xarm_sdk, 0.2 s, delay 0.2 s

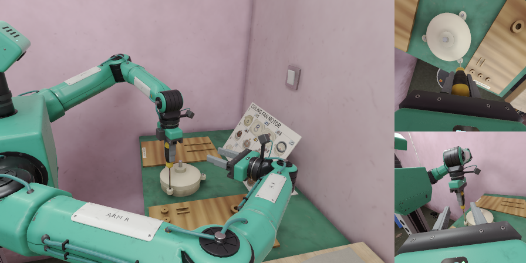R 590 -163 263, -42 91 -3, 91 42 1, 50. L 505 13 189, -1 1 -100, 6 -100 -1, 29. Base. Camera 207 -744 651, 43 80 -41, 88 -47 2
right.set_servo_cartesian([590.2, -162.7, 262.8, 170.4, -88.1, 124.6])
right.set_gripper_position(389)
left.set_servo_cartesian([505.3, 12.9, 189.2, -179.2, 0.6, 3.3])
left.set_gripper_position(223)
base.move(0.0, 0.0, 0.0)

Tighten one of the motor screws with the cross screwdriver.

right.set_servo_cartesian([590.5, -163.1, 262.5, 171.6, -88.1, 123.4])
left.set_servo_cartesian([504.8, 11.9, 186.8, -180.3, 0.8, -41.9])
left.set_gripper_position(146)
base.move(0.0, -0.1, 0.0)
